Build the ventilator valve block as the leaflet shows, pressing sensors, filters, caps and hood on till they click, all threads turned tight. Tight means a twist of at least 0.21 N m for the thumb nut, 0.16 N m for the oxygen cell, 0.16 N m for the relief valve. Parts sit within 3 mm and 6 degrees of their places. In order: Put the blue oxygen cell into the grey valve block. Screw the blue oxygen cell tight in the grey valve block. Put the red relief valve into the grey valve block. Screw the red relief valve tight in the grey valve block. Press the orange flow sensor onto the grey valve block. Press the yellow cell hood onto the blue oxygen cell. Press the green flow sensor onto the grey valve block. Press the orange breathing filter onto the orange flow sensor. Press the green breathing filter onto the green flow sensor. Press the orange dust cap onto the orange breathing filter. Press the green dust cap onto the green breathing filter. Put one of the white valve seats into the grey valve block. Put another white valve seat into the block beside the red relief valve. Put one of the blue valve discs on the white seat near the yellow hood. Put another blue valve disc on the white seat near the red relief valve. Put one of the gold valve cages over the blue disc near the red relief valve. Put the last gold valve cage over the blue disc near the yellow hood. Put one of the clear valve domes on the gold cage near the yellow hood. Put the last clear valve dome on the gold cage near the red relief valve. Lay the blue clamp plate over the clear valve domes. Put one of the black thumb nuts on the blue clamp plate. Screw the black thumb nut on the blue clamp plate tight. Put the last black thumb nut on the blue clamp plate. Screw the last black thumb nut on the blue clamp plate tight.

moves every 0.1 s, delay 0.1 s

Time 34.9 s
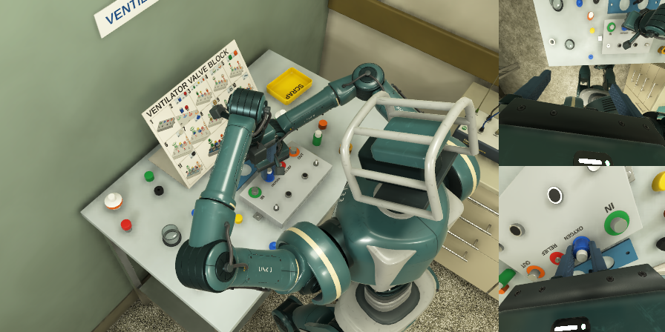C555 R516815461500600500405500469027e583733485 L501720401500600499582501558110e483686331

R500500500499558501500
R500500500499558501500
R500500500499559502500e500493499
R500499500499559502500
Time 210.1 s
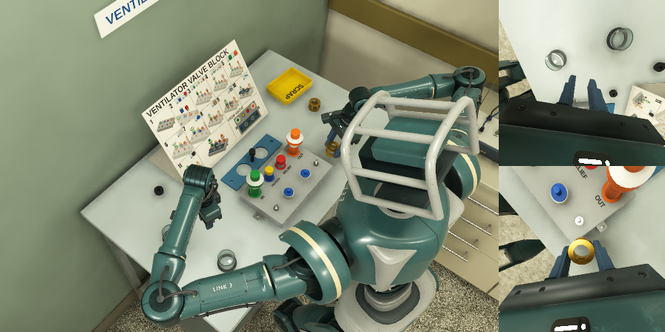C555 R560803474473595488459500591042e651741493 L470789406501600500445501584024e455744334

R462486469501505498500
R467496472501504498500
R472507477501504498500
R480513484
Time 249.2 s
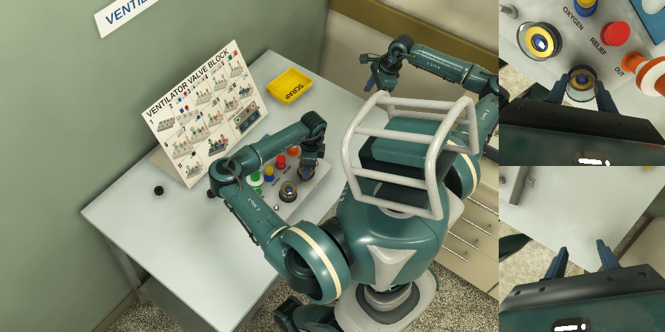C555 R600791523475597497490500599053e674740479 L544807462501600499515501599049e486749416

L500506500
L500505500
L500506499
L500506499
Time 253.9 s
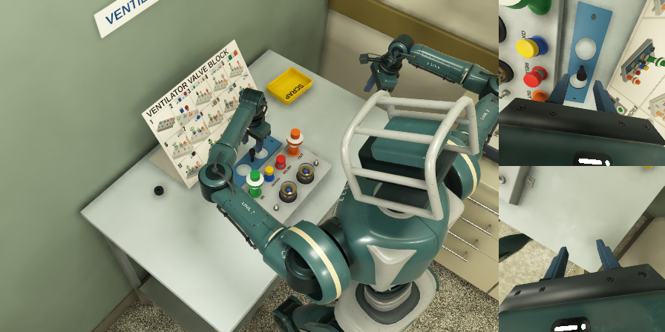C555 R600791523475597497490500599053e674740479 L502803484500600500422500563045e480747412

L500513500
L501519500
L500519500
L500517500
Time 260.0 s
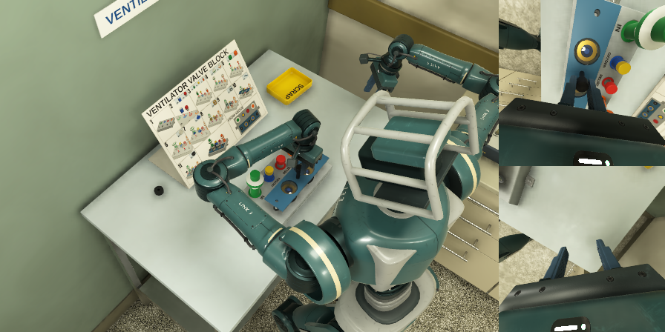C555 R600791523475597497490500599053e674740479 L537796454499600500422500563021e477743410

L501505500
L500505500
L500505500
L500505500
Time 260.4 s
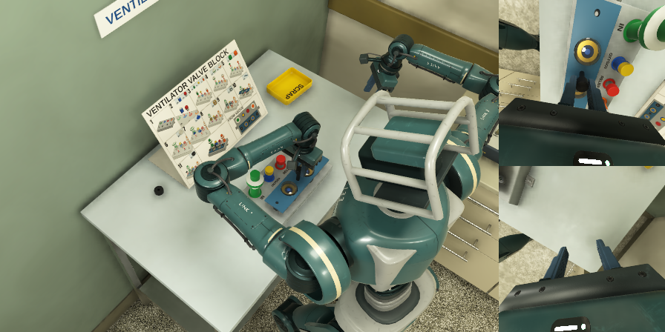C555 R600791523475597497490500599053e674740479 L537798454499600500422499563021e477744410

L500505500
L500505500
L500505500
L500505500
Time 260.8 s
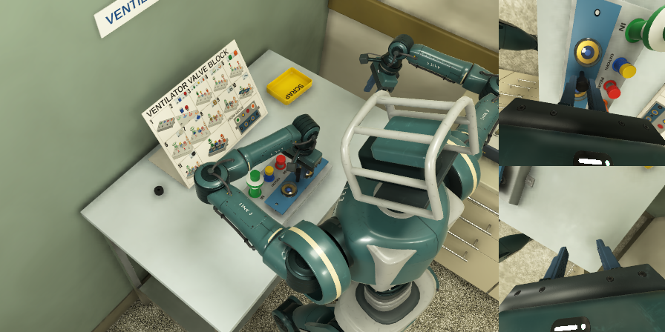C555 R600791523475597497490500599053e674740479 L537801454499600500422500563021e478745410

L500505500
L500505500
L500505500
L500505500
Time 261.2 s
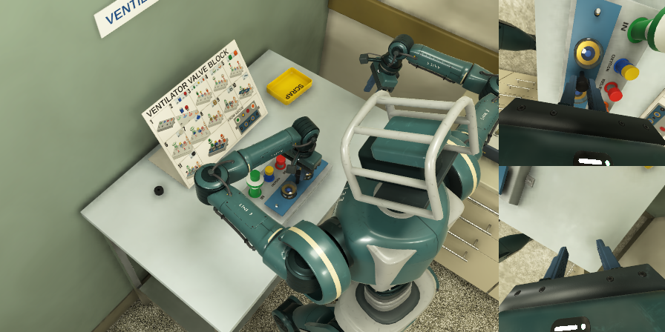C555 R600791523475597497490500599053e674740479 L537803454499600500422499563021e478746410

L500504500
hold
hold
L500501500500500500514
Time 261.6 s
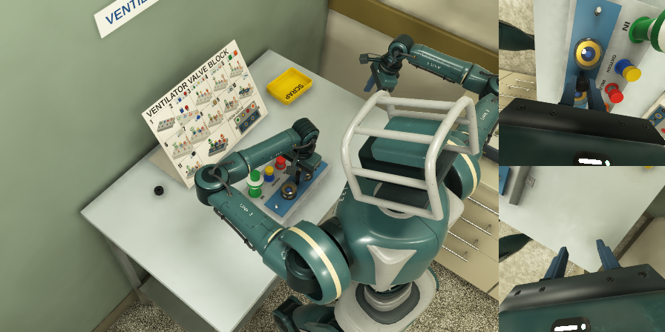C555 R600791523475597497490500599053e674740479 L537804454499600500422500563021e478747410

hold
hold
hold
L500495500500500500517
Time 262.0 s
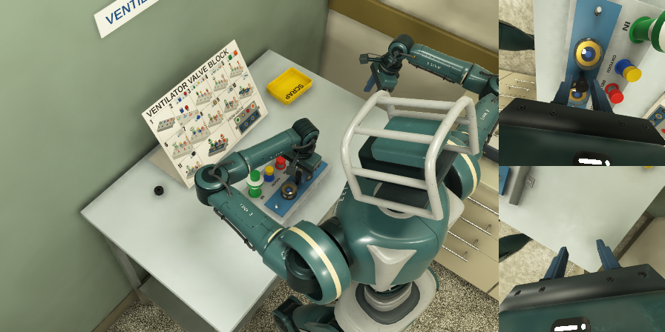C555 R600791523475597497490500599053e674740479 L537804454499600500422500563035e478747410

L500485500
L499475502
L497467504
L487466510501499499500
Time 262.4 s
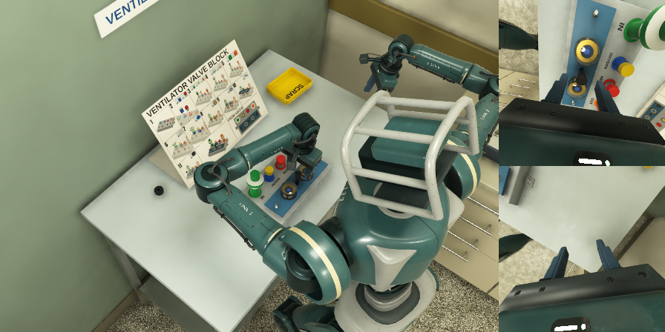C555 R600791523475597497490500599053e674740479 L536793455499600500422499563052e478742410

L473472517502498497500
L460482520504498496500
L453490519506499495500
L450494513507500495500
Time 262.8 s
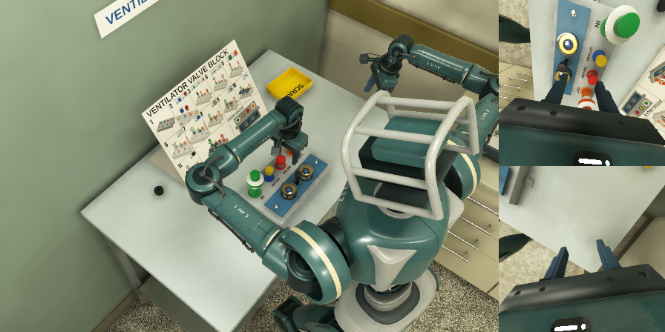C555 R600791523475597497490500599053e674740479 L520786463506600507421501561052e471740403

L449493505507502494500
L448492499505506496500
L447493494501510499500
L448500491497512503500
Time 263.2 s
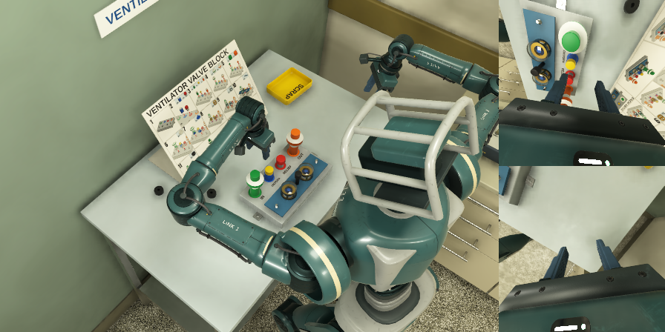C555 R600791523475597497490500599053e674740479 L498783462511599511427501569052e462741390

L450509488494513506500
L455522487493512507500
L461532486494509507500
L467540486496506506500
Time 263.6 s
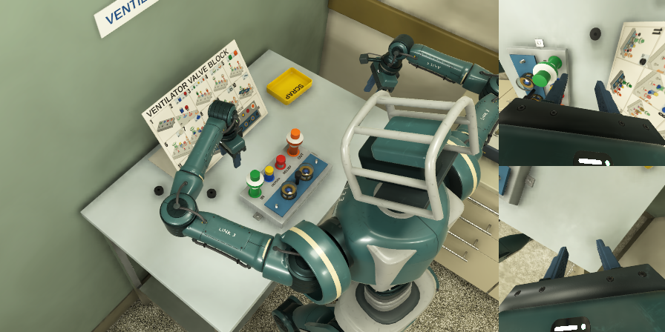C555 R600791523475597497490500599053e674740479 L480793457503600501438501579052e460743385

L472542486498504504500
L477541487499503502500e495511486
L482537488499502501500e497512490
L487529491e498510492
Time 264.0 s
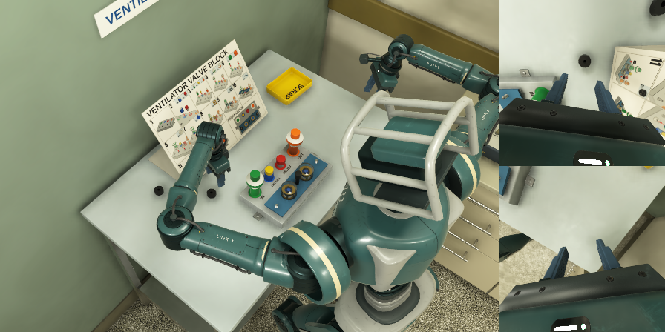C555 R600791523475597497490500599053e674740479 L472808452501600499441501581052e458749379

L491524493e499509495
L494516495500500501500e499505495
L497507498e500504498
hold
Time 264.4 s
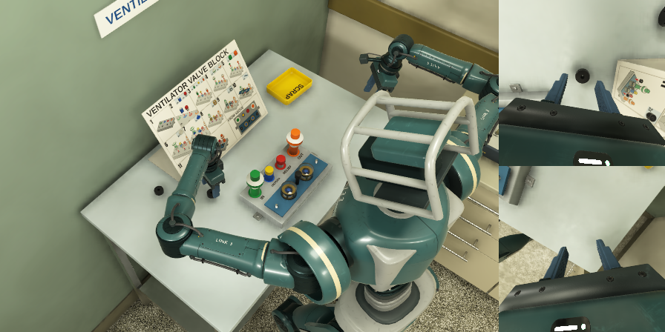C555 R600791523475597497490500599053e674740479 L469815450500600499441501581052e457752377

hold
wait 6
L501506501501500500500
L501512502
L501516501
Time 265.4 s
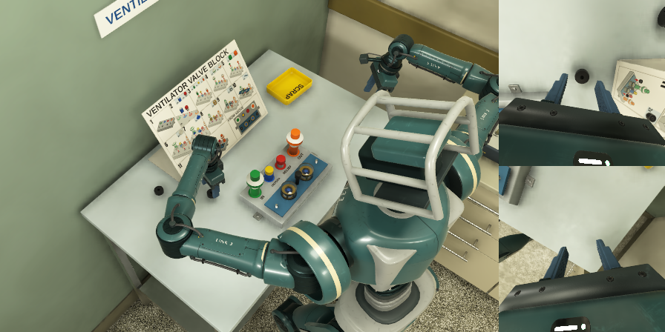C555 R600791523475597497490500599053e674740479 L469816450500600500441500581052e458753378

L500516501
L500515500
L500512499
hold
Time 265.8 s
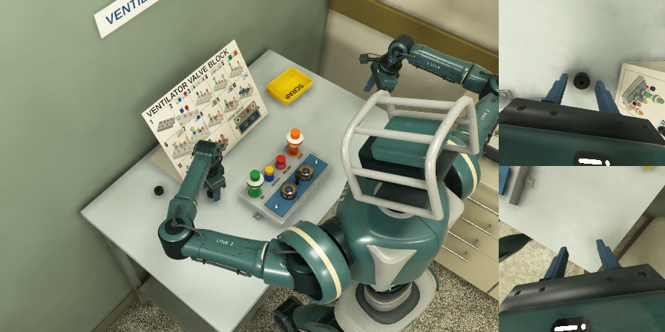C555 R600791523475597497490500599053e674740479 L469823451500600500441500581052e458756378

L500502500
hold
L501500500500500500467
hold
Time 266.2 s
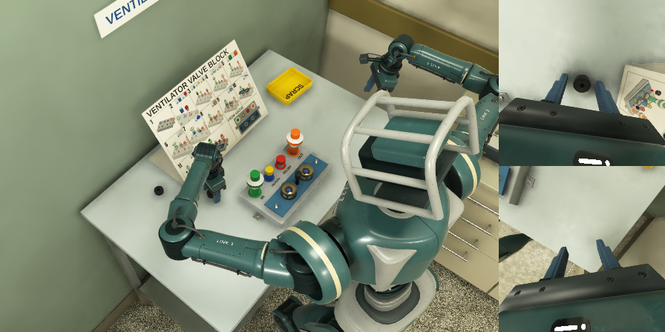C555 R600791523475597497490500599053e674740479 L469824451500600500441500581047e458756378

L500500500
hold
hold
hold
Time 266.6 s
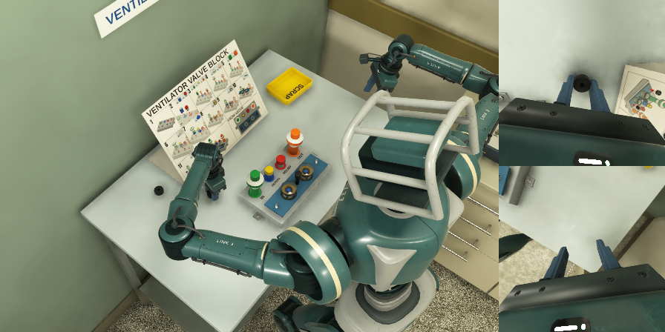C555 R600791523475597497490500599053e674740479 L469824451500600500441500581028e458756378

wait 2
L500490500
L500479500
L500468498500499500500
L502462496500498500500
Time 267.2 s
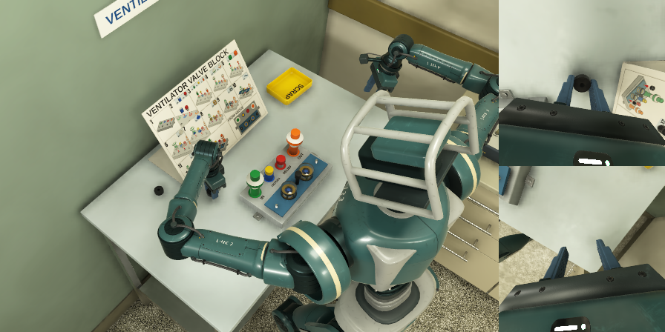C555 R600791523475597497490500599053e674740479 L470816450500600500441500581028e458753377

L507456494500496499500
L515454491500493499500
L525458487500490499500
L535464483500489499500
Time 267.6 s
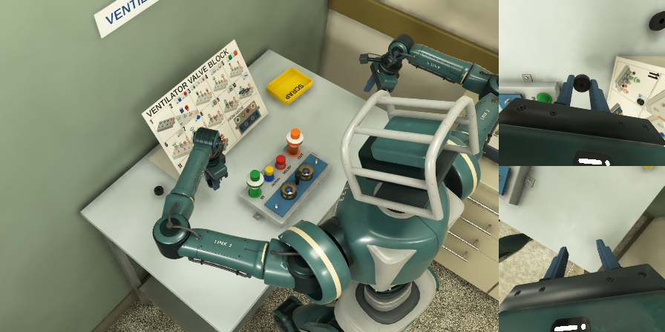C555 R600791523475597497490500599053e674740479 L474800447500600501435500576028e456746374

L542473480501488499500e498487494
L545481479501488499500e498491495
L548487478502491497500e499493495
L548490478503495497500
